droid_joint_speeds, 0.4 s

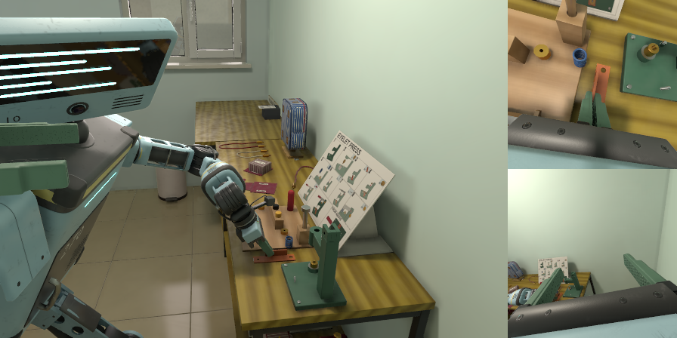R joints 29 78 78 129 -77 74 21, 332 -392 1317, 93 37 -7, 37 -93 2, 110. L joints 94 38 -78 113 -142 87 79, 551 161 802, 52 6 -85, 12 -99 0, 3. Torso joints 363. Base. Camera 512 -693 1431, -1 92 -40, 100 1 1

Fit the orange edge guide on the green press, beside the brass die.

[0.00, 0.00, 0.00, -0.01, 0.00, 0.00, 0.00, 0.00, 0.16, -0.07, 0.03, 0.12, 0.15, 0.20, 0.08, 1.00, -0.002, 0.000, 0.000, 0.000]
